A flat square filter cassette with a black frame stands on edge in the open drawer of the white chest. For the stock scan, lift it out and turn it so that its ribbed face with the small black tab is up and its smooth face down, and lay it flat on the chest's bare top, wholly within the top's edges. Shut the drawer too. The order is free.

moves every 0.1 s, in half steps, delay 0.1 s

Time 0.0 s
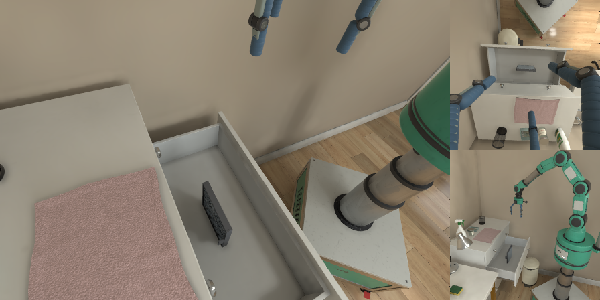C554 R525537328500600500595500470128e627387342

hold
R499510498500506500500
R495524497500516500500
R489548493500532500500
R484572490500548500500
R479590486500560500500
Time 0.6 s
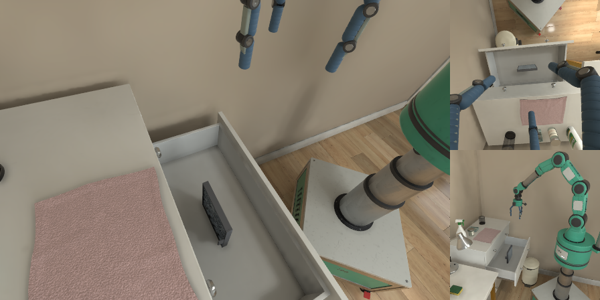C554 R523547326501600500586500448128e620391340

R477598486499564502500
R479600484499566502500
R479598484499566502500
R479600486499566502500
R481602487499564502488
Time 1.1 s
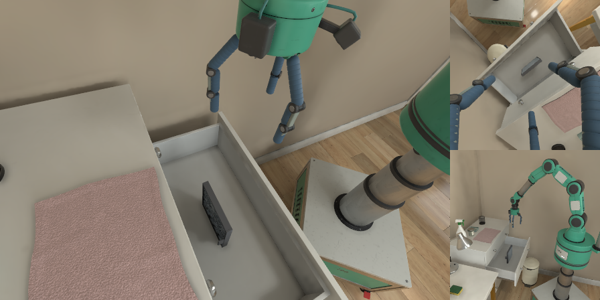C554 R517575322501600500538500408128e601406336

R483600487499564502500
R483600487499566502478
R483602487499566504500
R482600489499566504481
R484602490499566502500
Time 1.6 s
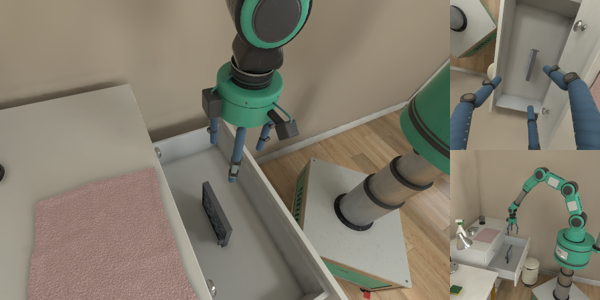C554 R512603319501600500476500403096e585425332

R486602490499566502490
R488602491501566502500
R487602493501566502490
R489602493499562504500
R491600496499554504500
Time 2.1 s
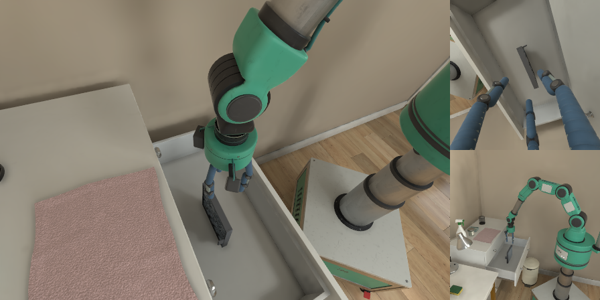C554 R509632316501600500423501436076e572448328

R495590497499540502500
R497578497499524502500
R499552498499512502500
R501526498
R500510500
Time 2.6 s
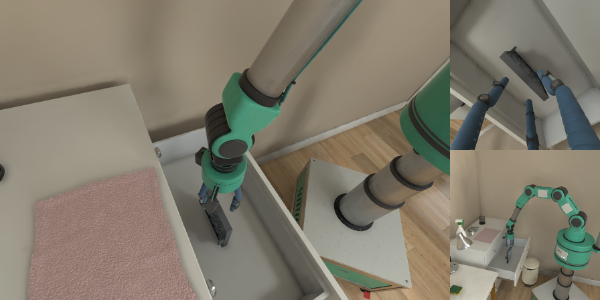C554 R508650316501600500411501454076e566463327

hold
hold
hold
hold
R500510500500500500496
R498522499500500500489
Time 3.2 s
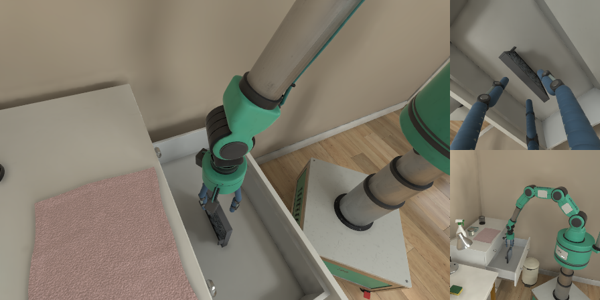C554 R508650316500600500411500454076e566463327

R498534499
R498538499499500502481
R502538499
R500534500
R500524500
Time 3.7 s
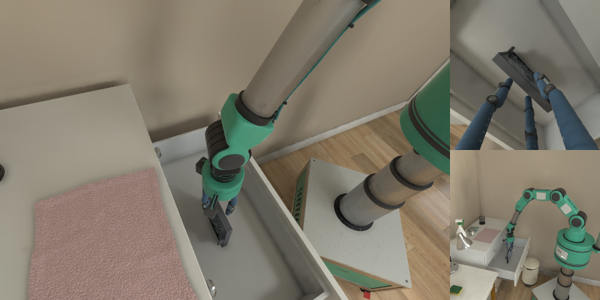C554 R508660316500600500411500454057e564471327

R500512500
R502504501
R500502500500500500497
R500500500500500500460
R500498500500500500460
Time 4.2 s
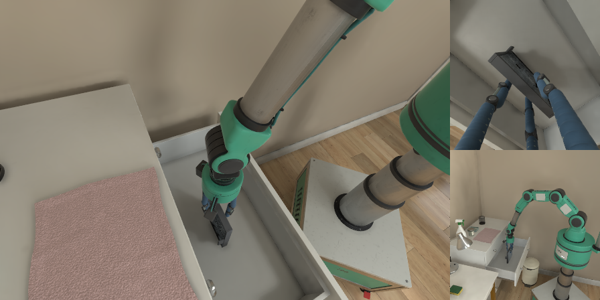C554 R508663316500600500411500454057e563474326

R500498500500500500460
R500500500500500500460
R500500500500500500461
hold
R500498500
R500490500
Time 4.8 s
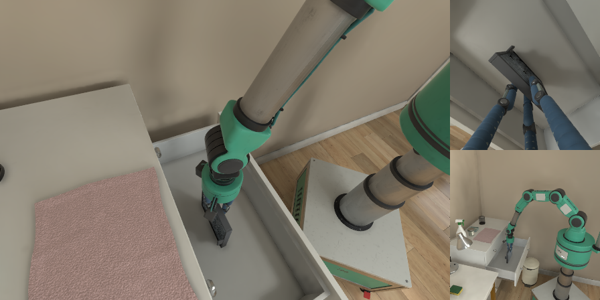C554 R508663316500600500411500454029e563474327

R499476502
R500454508496500499500
R498436516492498498500
R492420529486498498500
R493416542482500497500
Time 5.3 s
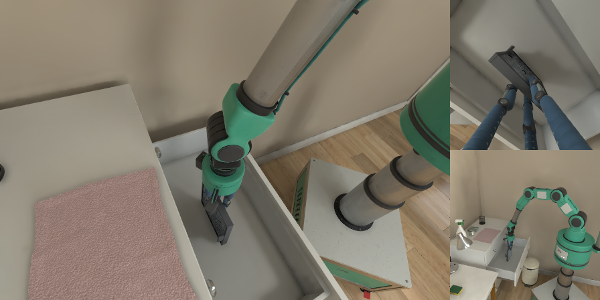C554 R507652318500600496412498453029e566462332

R492412546480500497500
R493414544480498497500
R492422539482498497500
R493436533485500496500
R494458521490500497500
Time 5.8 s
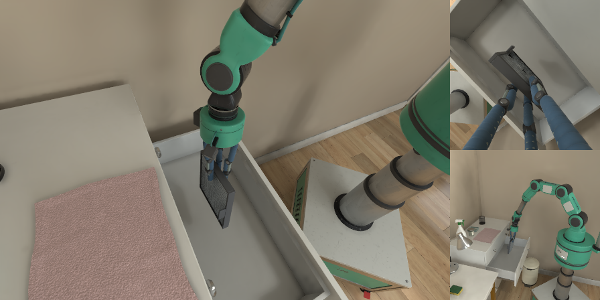C554 R505629330502598478412491454029e571447348

R497478510494500498500
hold
hold
hold
R500484506496498501500
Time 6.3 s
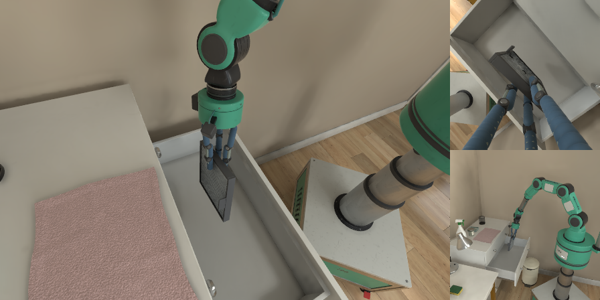C554 R505625332503597475412490454029e572446350

R503466513487498501500
R502438523479498503500
R501418529470496505500
R499402535466494510500
R496398538467494514500
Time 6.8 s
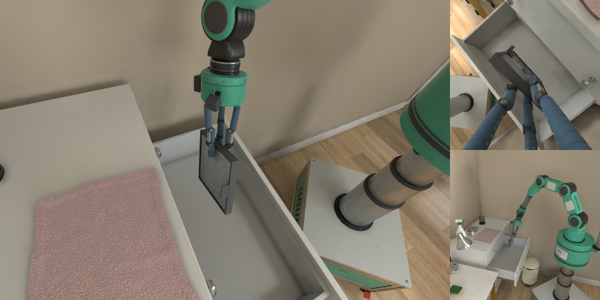C554 R505613336501592461413481454029e577440359

R490396537472496520500
R488400538475496526500
R482404539478498529500
R472410538481500532500
R461418538485502533500
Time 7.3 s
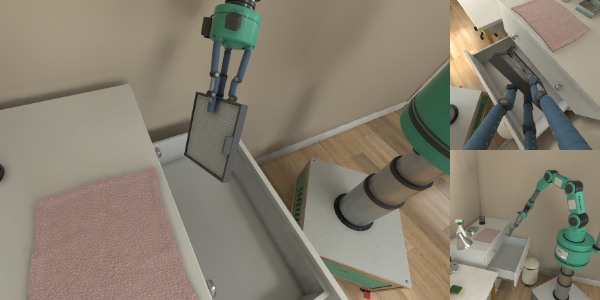C554 R501583347482576438424449460029e593426374

R456428536487504534500
R443444531487506536500
R433466526489508536500
R429494519490510537500
R431516513491512535500
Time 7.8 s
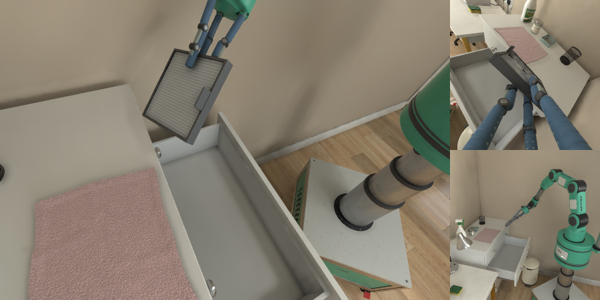C554 R486568356457558431444423470029e596429380

R436534506491514535500
R444544502491516535500
R453550498491518535500
R460554496489520534500
R466554495490522532500
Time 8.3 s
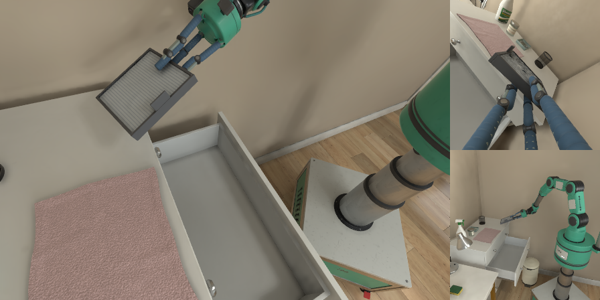C554 R471577357435537434466408482029e591446382

R472556497490522530500
R476556496491522529500
R479556494489524526500
R481556493490522522500
R486556492494516517500
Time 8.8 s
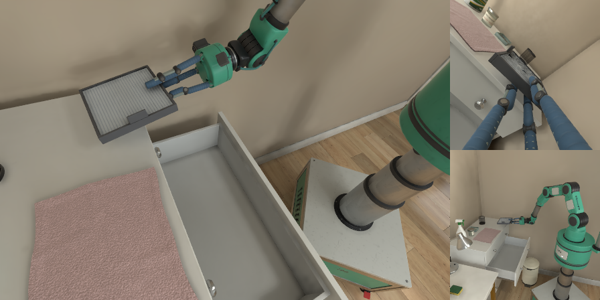C554 R463591356416511446490401495029e585471379

R489552493495510511500
R493542494497506505500
R495528495
R497514495
R501504496
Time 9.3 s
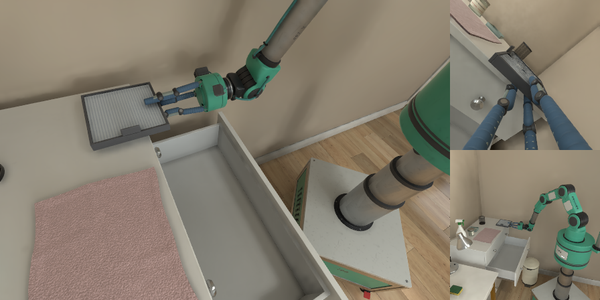C554 R459603355411501454499400499029e580488376

hold
hold
hold
R500500500
R500504500
R500508500
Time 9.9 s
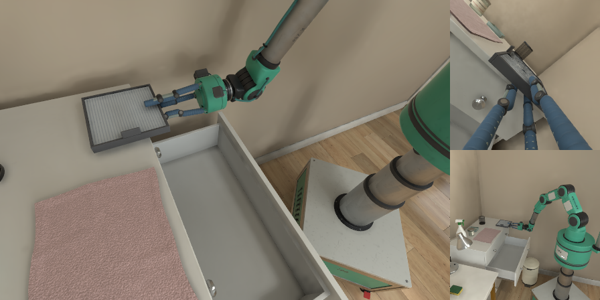C554 R459603355411501454499400499029e580488376

R502510501
R501512502
R499510502
R500510500
R501510498
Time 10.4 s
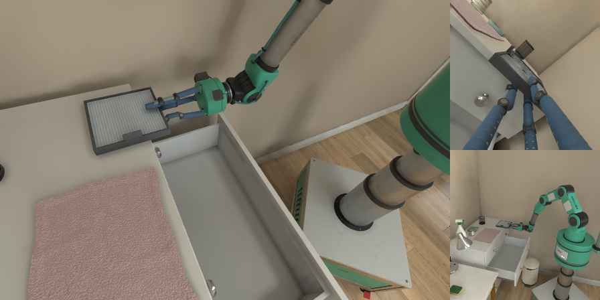C554 R459606355411501454499400500029e579491376

R502514499
R500498500
hold
hold
hold
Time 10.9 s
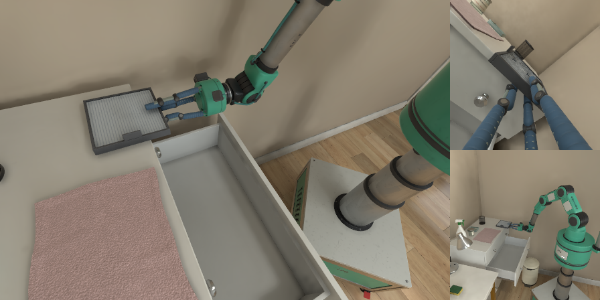C554 R459606355411501454499400499029e579491376

hold
hold
R502500499500500500537
hold
hold
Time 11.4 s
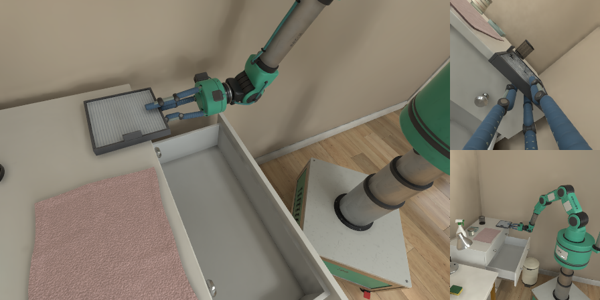C554 R460606355411501454499400500029e580491376

hold
hold
hold
hold
hold
R505500503
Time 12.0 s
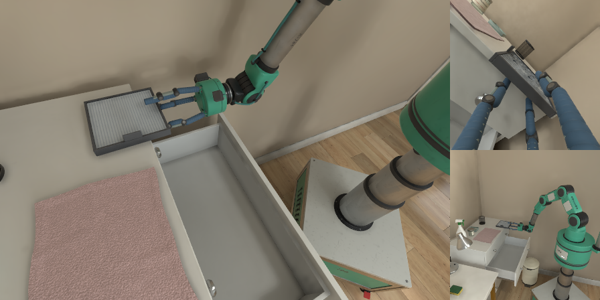C554 R460606355411501454499400500066e580491376

R524500512
R544498522
R547492525501500498500
R536482520503500495500
R518468509504500493500
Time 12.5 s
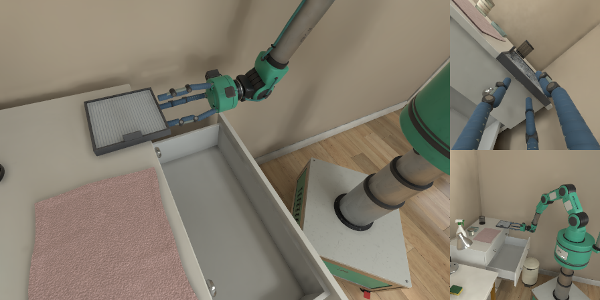C554 R469605360411503454497400498066e584485380

R502460501504500493500
R478468490504500493500
R459482481504500493500
R451494473
R447498472
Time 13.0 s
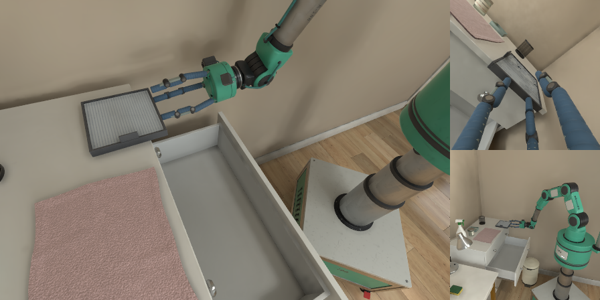C554 R464598358412510454491400495066e584476377

R447500474
R451498475
R462500480
R471500484
R486502492
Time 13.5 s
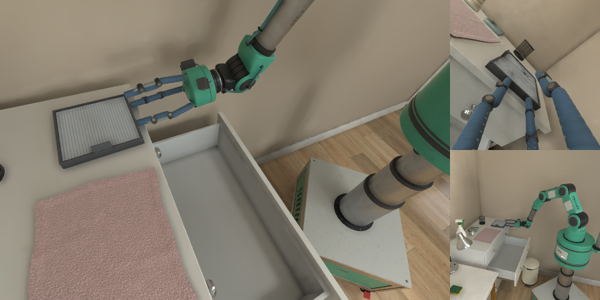C554 R451598351412510454491401495066e578480372

R494498498
hold
R500498500
R504500501501500498500
R516500508501500496500
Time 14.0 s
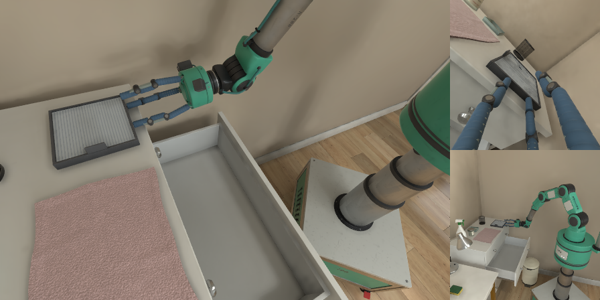C554 R450598350412510454491401495066e578480371

R533498517504500493500
R559500526508498486500
R582504527509498482492
R596514519507496479500
R601522510507494479485
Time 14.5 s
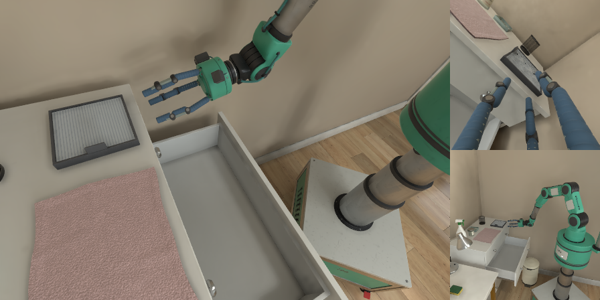C554 R465599356414523455480403490066e584470375

R603528502506492479500
R606532498506492479482
R604538496506492479500
R604542498505492481493
R601544501505492481500
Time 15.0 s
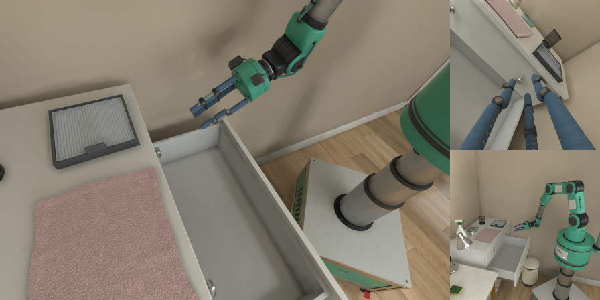C554 R493608356423541452462409483040e593458378

R601546499506492479493
R601548501506492479500
R599552501506492479493
R597558502506492479500
R595560502506492479493
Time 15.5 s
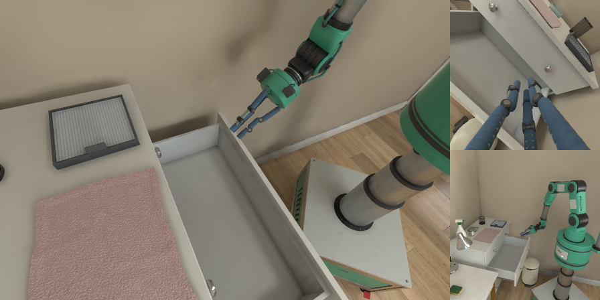C554 R523623357436558450447419474022e599455383

R591564501506492479500
R587568500506492479494
R582572501506494479500
R577578499506494479494
R567586497505494481500
